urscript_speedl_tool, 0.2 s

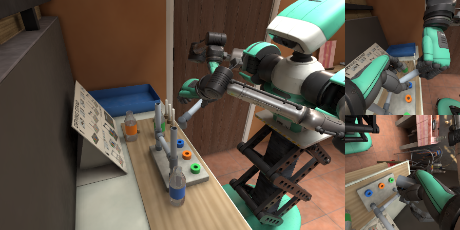R 129 356 722, -54 83 -12, 64 32 -70, 0, tips 15 46 123, 24 52 125, 6 51 125, -10 43 56, -22 42 51. L 90 336 666, 17 87 47, 69 23 -68, 38, tips 15 -21 124, 21 -74 125, 4 -75 125, -13 -76 122, -27 -78 109. Camera 639, 0 51 86, 100 -1 0

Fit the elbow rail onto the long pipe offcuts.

speedl(in_tool([0.000, 0.000, 0.000, 0.00, 0.00, 0.00]), a=5) # right
rq_move(255) # right
set_thumb([0.000, 0.000, 0.000]) # right
set_index([0.000, 0.000, 0.000]) # right
set_middle([0.000, 0.000, 0.000]) # right
set_ring([0.000, 0.000, 0.000]) # right
set_little([0.000, 0.000, 0.000]) # right
speedl(in_tool([-0.002, -0.001, 0.072, 0.05, 0.01, 0.00]), a=5) # left
rq_move(145) # left
set_thumb([-0.003, 0.043, 0.004]) # left
set_index([0.000, -0.025, 0.005]) # left
set_middle([0.000, -0.009, 0.005]) # left
set_ring([0.000, 0.000, 0.000]) # left
set_little([0.000, 0.000, 0.000]) # left
